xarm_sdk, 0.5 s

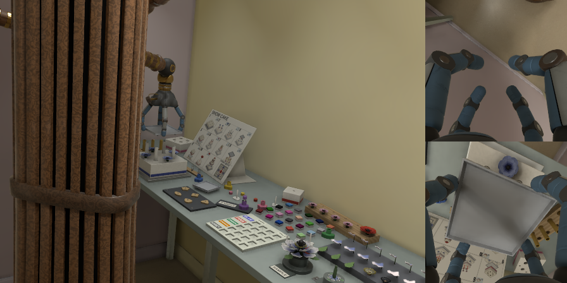R 635 -41 218, 0 0 -100, 92 38 0, 146, tips 0 -85 179, 82 -1 179, 0 81 180, -84 -2 180. L 456 424 322, 0 0 -100, -77 -64 0, 60, tips 0 40 179, 40 0 179, 0 -40 179, -39 0 179. Base. Camera -1315 -587 709, 96 15 -25, 18 -98 10
right.set_servo_cartesian([635.5, -40.5, 218.0, 179.9, -0.1, 112.6])
right.set_gripper_position(636)
right.move_thumb(0.0, -84.8, 179.5)
right.move_index(81.9, -0.9, 179.4)
right.move_middle(0.1, 80.9, 180.0)
right.move_ring(-84.0, -1.8, 179.7)
left.set_servo_cartesian([456.4, 423.7, 321.7, 179.9, 0.1, -50.1])
left.set_gripper_position(262)
left.move_thumb(0.0, 40.2, 179.0)
left.move_index(39.7, 0.0, 178.8)
left.move_middle(0.0, -39.6, 178.5)
left.move_ring(-39.3, 0.0, 179.0)
base.move(0.0, 0.0, 0.0)

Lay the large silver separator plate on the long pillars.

right.set_servo_cartesian([635.4, -40.7, 197.4, 179.9, -0.1, 112.6])
right.set_gripper_position(573)
right.move_thumb(0.0, -73.1, 179.6)
right.move_index(64.2, -1.8, 179.0)
right.move_middle(0.3, 65.3, 179.7)
right.move_ring(-65.1, -2.9, 179.7)
left.set_servo_cartesian([456.3, 423.8, 321.9, 179.9, 0.1, -50.1])
left.set_gripper_position(263)
left.move_thumb(0.0, 40.1, 179.0)
left.move_index(39.4, 0.0, 178.9)
left.move_middle(0.0, -40.2, 178.8)
left.move_ring(-40.2, 0.0, 178.9)
base.move(-0.1, 0.0, 0.0)
